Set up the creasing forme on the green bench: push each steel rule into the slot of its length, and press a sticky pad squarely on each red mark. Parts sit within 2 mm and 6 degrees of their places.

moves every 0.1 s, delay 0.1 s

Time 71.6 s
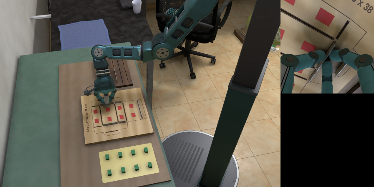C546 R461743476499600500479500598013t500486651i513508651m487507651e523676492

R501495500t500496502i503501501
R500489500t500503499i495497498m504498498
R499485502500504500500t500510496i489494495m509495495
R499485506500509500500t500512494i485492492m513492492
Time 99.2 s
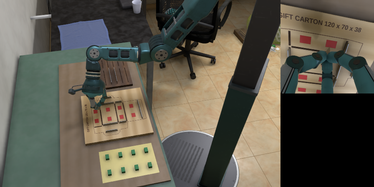C546 R452734460500600500509500600000t500491653i506503652m494503651e519674486

R504502463500482500500i479483483m520484483
R503502474499484500500i480483483m520484483
R502505485499489500500i475486480m524486481
R501510494
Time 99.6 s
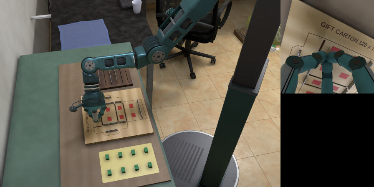C546 R453735445500600501484499599000t500491653i506503652m494503651e514670478

R501511500
R500506501
hold
hold
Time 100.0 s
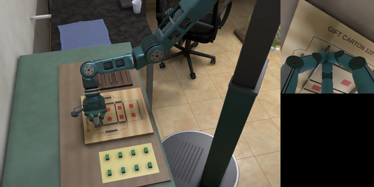C546 R454738443500600500480500598000t500491653i506503652m494503651e513668477

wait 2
R500501500
R500503500
R500503500
R500504500
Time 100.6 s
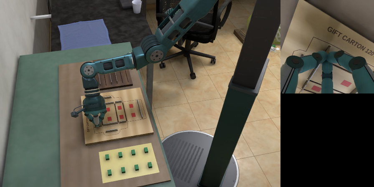C546 R454739443500600500480500598000t500491653i506503652m494503651e513668477

R500504500
R500503500500500499500
hold
hold
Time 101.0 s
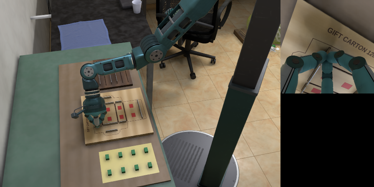C546 R454740443500600500480500598000t500491653i506503652m494503651e512668477

hold
R500502500
R500505500
R500506500
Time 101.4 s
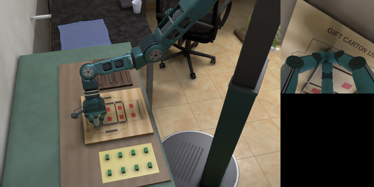C546 R454741443500600500480500598000t500491653i506503652m494503651e512667477

R500505500
hold
hold
Rt500518490i481489486m518489487
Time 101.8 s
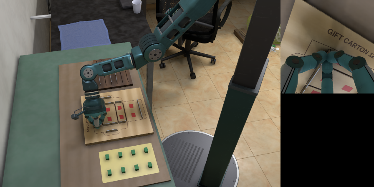C546 R454742443500600500480500598000t500491653i506503652m494503651e511667477

Rt500506497i493496496m507496496
Rt500499500i501500500m499500500
Rt500499500
Rt500498500i501501500m499501500
Rt500498500i502501500m498501500
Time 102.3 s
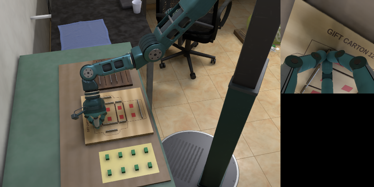C546 R454742443500600500480500598002t500489653i507504652m493504652e511667477

Rt500494500i505503500m495503500
Rt500493500i507504500m494504500
Rt500493500i507504500m494504500
Ri506503500
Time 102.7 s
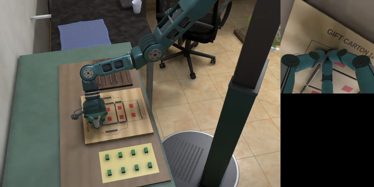C546 R454742443500600500480500598010t500486652i511506652m489507652e511667477

R501500500
R501495500t500499500i499500500m501500500
R500488501t500506498i491495497m508495497
R500484503500502500500t500513494i483490491m516491491
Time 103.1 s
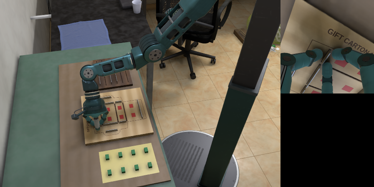C546 R454741443500600500480500598018t500482652i515509652m486508652e512667477

R501485508500504500500t500517492i480488487m520489487
R503490517500506500500t500496503i504502503m496502503
R504495528500508500500t500498501i499499500m501499500
R507498542500509500500t500493503i507504504m493504504
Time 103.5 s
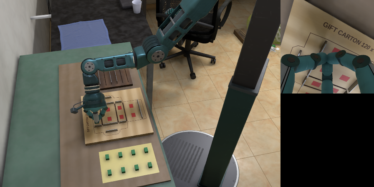C546 R454736448500600500486500599002t500489650i508504649m493504649e517672481

R508498553500509500500t500496502
R509498558500508500500
R509499558501508500500
R509500557501509499500
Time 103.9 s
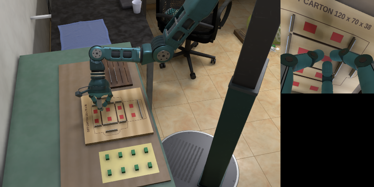C546 R458735470500600499499501600014t500484652i513507652m487507652e525677491

R509501557501509499500
R509501557500508500500
R509502557500508500500
R509502558501509500500
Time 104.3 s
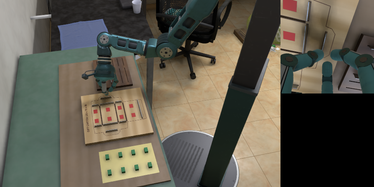C546 R462735494500600499511501599014t500484652i513508652m487508652e529679500

R509503557501509499500
R508504553501508499500
R507504547501508500500
R505503536501508500500
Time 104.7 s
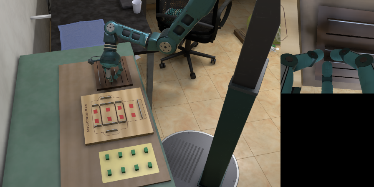C546 R466736514500600499522501598014t500484652i513508652m487508652e530679506

R503503524501506500500
R502507511
R501510503500501500500
R500510500
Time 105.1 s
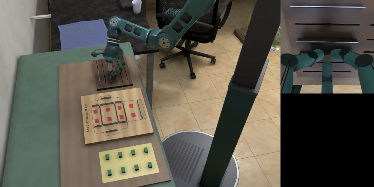C546 R467738525500600500530500595014t500484652i513508652m487508652e531678511

R499508500
hold
hold
hold
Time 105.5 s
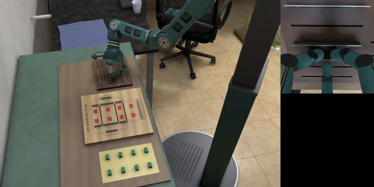C546 R467742525500600500530500595014t500484652i513508652m487508652e530678511

hold
Rt500503500i498499500m502499500
Rt500505500i496498500m504498500
Rt500505500
Rt500505500i496498500m504498500
Rt500505500i496498500m504498500
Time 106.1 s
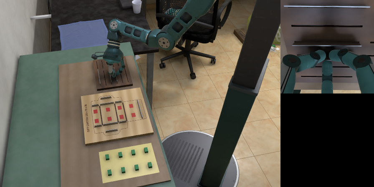C546 R467741525500600500530500595007t500489652i510506652m489506652e530678511

Rt500505500i496498500m499500500
Ri499500499m502499499
R500501500t500508495i490494494m512493493
Rt500515490i481489486m522488486
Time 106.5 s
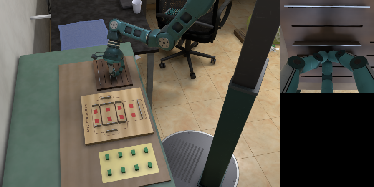C546 R467741525500600500530500595003t500492653i508505653m489506653e530678511

Rt500520486i475486480m527484479
R500499500
R500494500i477487482m526485480
R500489499
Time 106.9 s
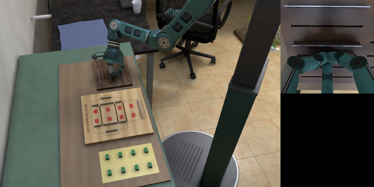C546 R467742525500600500530500595000t500494651i506503651m492505652e530678511

R501484497
R502481493
R504486485
R506493475
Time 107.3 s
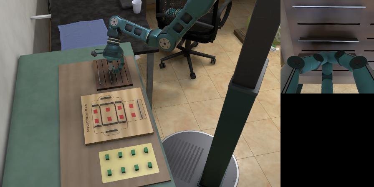C546 R468735523500600500530500595000t500494651i506503651m492505652e532679509

R509497463
R510497455
R512497450
R512498450
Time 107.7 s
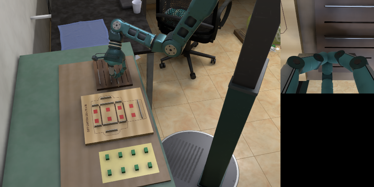C546 R471733507500600500530500595000t500494651i506503651m492505652e539683501

R512500450
R512501450500501500500
R512501450
R512502451
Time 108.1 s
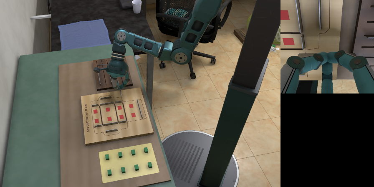C546 R476733486500600501531499595000t500494651i506503651m492505652e547686493

R511503454
R510503459
R507503470
R504504480
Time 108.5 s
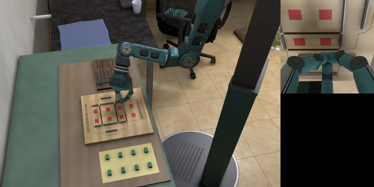C546 R480734470500600501531499595000t500494651i506503651m492505652e550686490

R502508490
R501512497
R500509500
hold
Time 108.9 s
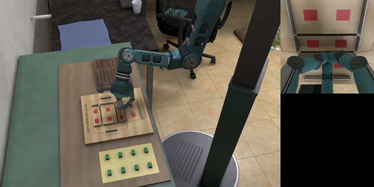C546 R481737464500600500531500595000t500494651i506503651m492505652e551687490

hold
hold
R501499500503500501500
R502499499507501502500
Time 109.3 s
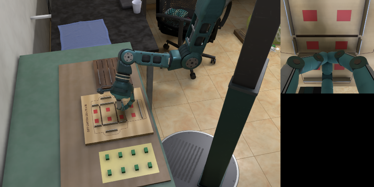C546 R481738464500600500531500595000t500494651i506503651m492505652e551687490

R503500499
R503503499
R501504499
R500504499499500499500
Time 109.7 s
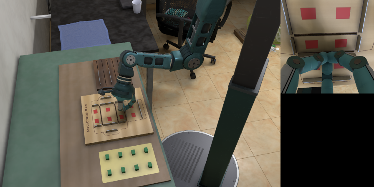C546 R482739464498600507532494595000t500494651i506503651m492505652e553687489

R499504501496500499500
R499504502494500499500
R500503502495500499500
hold
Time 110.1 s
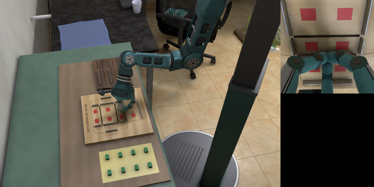C546 R482740464500600501532499595000t500494651i506503651m492505652e553687490

hold
hold
R500502500
R500504500
R500505500
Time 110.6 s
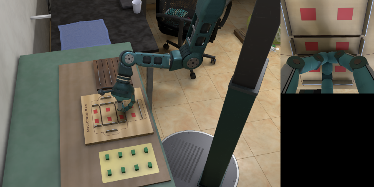C546 R482741464500600500532500595000t500494651i506503651m492505652e553687490

R500504500
hold
hold
R500502500t500514491i482490487m520488486
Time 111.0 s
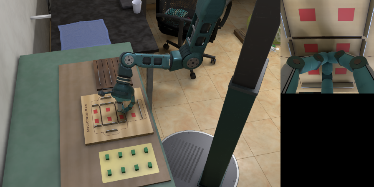C546 R481742464500600500532500595000t500494651i506503651m492505652e552687490

Rt500505497i494496496m507496496
Rt500499500i501500500m499500500
Rt500499500
Rt500499500i501501500m499501500
Rt500498500i502501500m499501500
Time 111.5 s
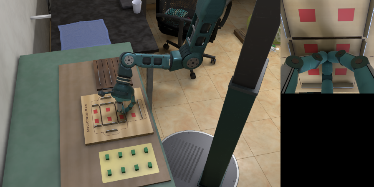C546 R481742464500600500532500595003t500492652i507504651m490506652e552687490

R501501500t500494500i505503500m496502500
Rt500493500i506503500m495503500
Rt500492501i505503501m494503501
Rt500494501i502501501m495503501
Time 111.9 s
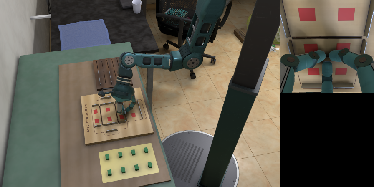C546 R482742464500600500532500595012t500486652i512507651m487508652e553687490

R500499500t500495501
R500495500t500499500m501500500
R500489501t500506498i495497497m507496497
R499485503t500511496i489494494m513493494
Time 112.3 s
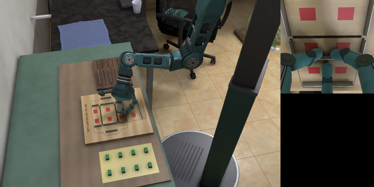C546 R482740464500600500532500595015t500483652i512507651m486508652e553687490

R497485507t500500501i501501501m500500501
R494489515t500499501i500500501m499500501
R491494524t500495502i506504503m495503503
R486497535500499500500t500498501
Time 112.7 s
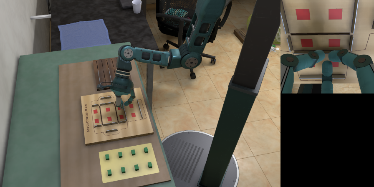C546 R480736469500600500532500595009t500486652i510506651m489506651e551687490

R483498544
R482498548
R482499549
R482500548
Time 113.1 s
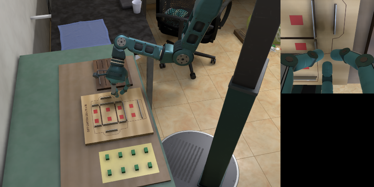C546 R474735487500600499531501595015t500484652i513508652m487508652e545685494

R482501549
R482502549
R482503548
R483503544
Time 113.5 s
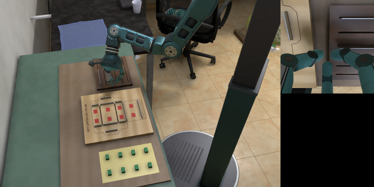C546 R466736507500600499531501595015t500484652i514508652m487508652e535682502

R485503540
R489503530
R492504520501499500500
R496507510
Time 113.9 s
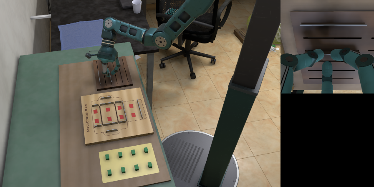C546 R461737523500600499531501595015t500484652i514508652m487508652e525675511

R499510503
R500510500
R500508499
hold
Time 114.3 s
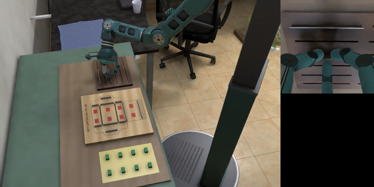C546 R460741524500600500530500595015t500484652i514508652m487508652e524674512

R500502500
hold
hold
Rt500503500i499499500m502499500
Rt500505500i497498500m504498500
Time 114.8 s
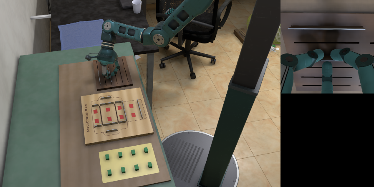C546 R460742524500600500530500595015t500484652i514508652m487508652e524674512

Rt500505500
Rt500505500i496498500m504498500
Rt500505500i496498500m504498500
Rt500506500m499500500
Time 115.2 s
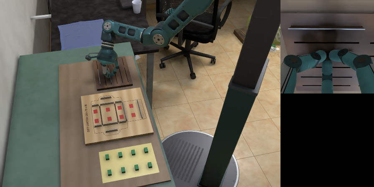C546 R460742524500600500530500595007t500489653i511506652m490506653e524674512

Ri496498500
Ri496498500m500500499
Ri495497500
Rt500510495i491495494m511494494
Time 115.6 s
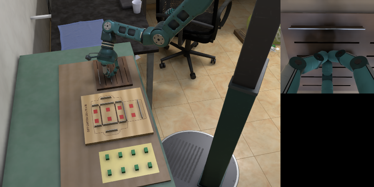C546 R460742524500600500530500595003t500493654i508505653m489507653e524674512

Rt500518490i482489486m520488487
Rt500524484i475485478m527484480
R500499500
R500494500t500522485i476486480
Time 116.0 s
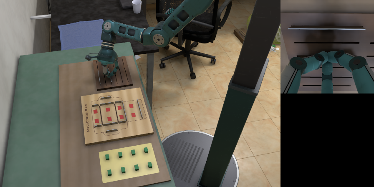C546 R460742524500600500530500595000t500494653i506503652m491505652e524674512

R501489499m525486481
R501483497
R502481493
R502485485
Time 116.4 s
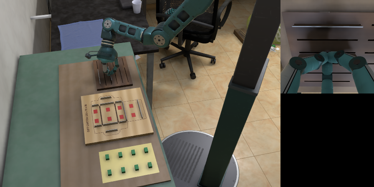C546 R461738523500600500530500595000t500495653i506503652m491505652e525675511

R505493475
R508497463
R509497454
R510497450
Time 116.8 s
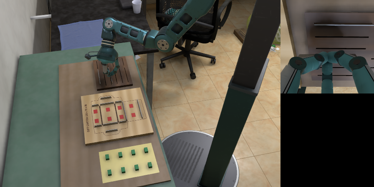C546 R462734514500600500530500595000t500495653i506503652m491505652e529678506

R510498449
R510500450
R510500450
R510501450499501500500
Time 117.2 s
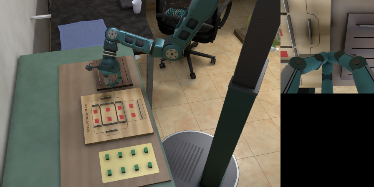C546 R466733493500600501530499595000t500495653i506503652m491505652e536682497

R510502450
R510503454
R509504459
R506503470
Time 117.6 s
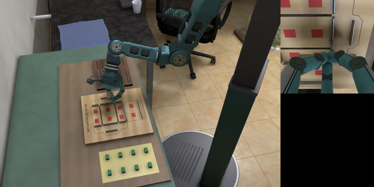C546 R471734470500600500531500595000t500495653i506503652m491505652e542684490

R504504480
R502508490
R501512497
R500509500
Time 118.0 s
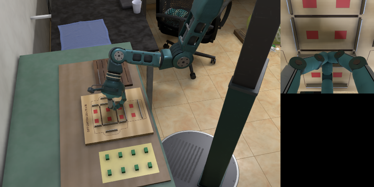C546 R472736462500600500531500595000t500495653i506503652m491505652e542685488

hold
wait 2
R500500500
R500501500500501500500
hold
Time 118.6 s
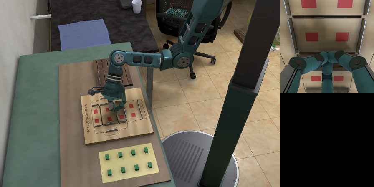C546 R472738462500600500531500595000t500495653i506503652m491505652e543685488

hold
hold
R500498498504499501500
R501497497507498502500
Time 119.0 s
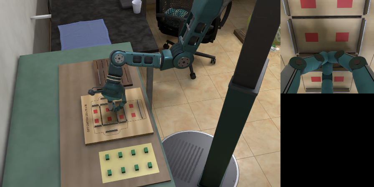C546 R472738462500600502532498595000t500495653i506503652m491505652e543685488

R502499497506499502500
R502503499
R501504500500500500500
R500504500498500499500
